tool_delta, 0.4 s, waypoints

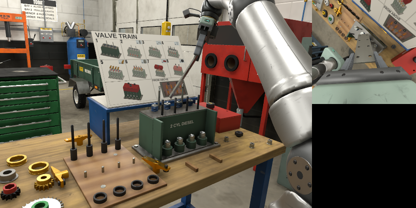R 151 40 860, -28 91 -30, 14 35 93, 58. Base. Camera 366, 1 26 97, 100 -4 0

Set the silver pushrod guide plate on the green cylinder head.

R500571576506520542490 B500500500
